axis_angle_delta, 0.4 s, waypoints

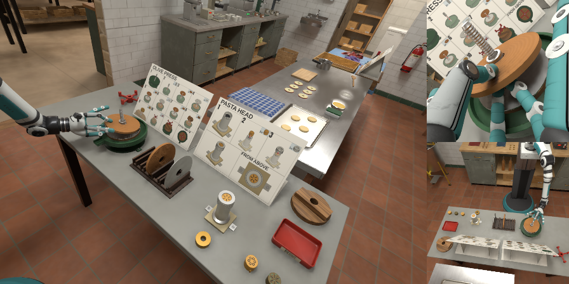R 796 60 110, 87 -47 -14, -12 6 -99, 7, tips 0 -12 146, 98 -32 141, 7 9 146, -7 9 146, -90 -29 145. Base. Camera 347 -721 739, 68 37 -63, 57 -81 14

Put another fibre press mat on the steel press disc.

position: -0.1 0.1 0.1; rotation: -0.88 -0.43 0.21 0.4; gripper: 0.9; thumb: 0.0 -0.1 0.0; index: 0.1 0.0 -0.1; middle: 0.0 0.1 0.0; ring: 0.0 0.1 0.0; little: 0.0 0.0 0.0
base: 0.0 0.0 0.0
